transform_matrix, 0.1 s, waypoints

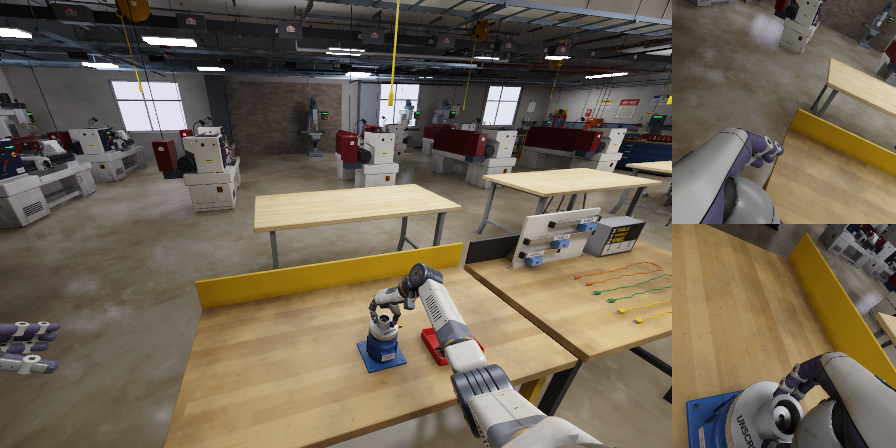R 566 -555 1011, -1 0 -100, 90 44 -1, 36, tips 15 20 124, 24 71 125, 6 71 125, -10 43 56, -22 41 51. L 612 144 1314, 9 -81 -58, -97 -20 14, 96, tips 15 12 123, 21 -106 124, 4 -106 125, -13 -107 122, -28 -104 102. Base. Camera 126 -53 1643, 75 -53 -40, -57 -82 0
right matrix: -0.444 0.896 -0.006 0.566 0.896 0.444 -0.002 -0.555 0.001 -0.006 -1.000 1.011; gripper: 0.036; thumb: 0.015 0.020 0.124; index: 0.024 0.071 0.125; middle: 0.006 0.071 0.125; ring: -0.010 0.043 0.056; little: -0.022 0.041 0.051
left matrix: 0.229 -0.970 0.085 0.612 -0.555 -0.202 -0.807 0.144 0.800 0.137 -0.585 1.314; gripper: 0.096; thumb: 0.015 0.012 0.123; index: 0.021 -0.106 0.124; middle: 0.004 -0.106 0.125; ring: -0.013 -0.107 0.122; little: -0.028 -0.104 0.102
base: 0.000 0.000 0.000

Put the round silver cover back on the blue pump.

right matrix: 0.461 0.887 -0.006 0.566 0.887 -0.461 0.003 -0.556 0.000 -0.007 -1.000 1.011; gripper: 0.022; thumb: 0.017 0.042 0.119; index: 0.023 0.059 0.123; middle: 0.005 0.063 0.123; ring: -0.010 0.044 0.056; little: -0.021 0.041 0.052
left matrix: 0.229 -0.970 0.086 0.612 -0.555 -0.203 -0.807 0.144 0.800 0.137 -0.585 1.313
